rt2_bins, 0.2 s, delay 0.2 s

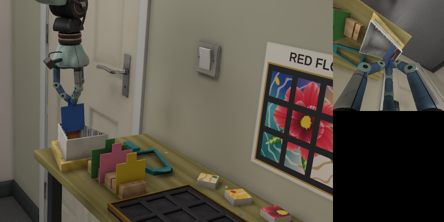R 484 125 162, 8 0 -100, 16 99 1, 0, tips 0 -8 146, 5 4 145, -5 4 146. Camera -218 -897 494, 70 66 -27, 70 -71 8

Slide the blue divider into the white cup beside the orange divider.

0 128 128 111 128 129 128 194 128 128 128 128 128 128 128 128 128
